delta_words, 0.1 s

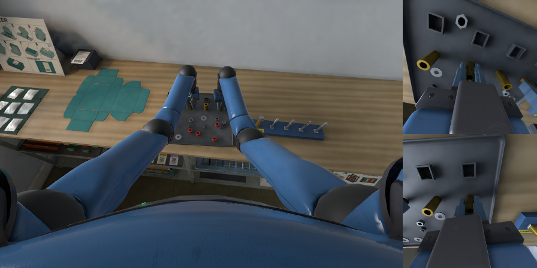R 110 723 552, 0 100 0, 100 0 8, 20. L -59 723 563, 0 100 0, 100 0 8, 20. Base. Camera 756, 0 88 47, 100 0 0

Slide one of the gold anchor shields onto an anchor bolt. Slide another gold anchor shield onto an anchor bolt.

R up 26 away 1 tipaway 0 close 20 L up 26 tipaway 0 close 20 B500500500
